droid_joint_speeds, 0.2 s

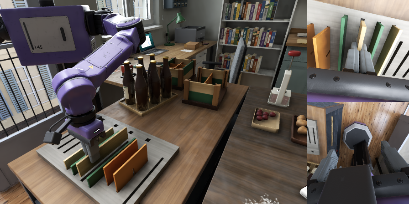R joints 156 53 56 109 -6 -125 111, 402 -240 412, 0 0 -100, -35 -94 0, 94. L joints 88 29 77 61 -58 -91 -164, 632 219 74, 1 0 -100, -67 -74 0, 6. Torso joints 838. Base. Camera 1026 356 446, -87 9 -48, 13 99 -4

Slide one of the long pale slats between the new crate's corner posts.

[-0.03, 0.01, 0.01, 0.03, -0.04, 0.04, -0.01, 0.00, 0.32, 0.42, 0.07, 0.52, 0.18, -0.35, 0.64, 1.00, 0.014, 0.000, 0.000, 0.00]
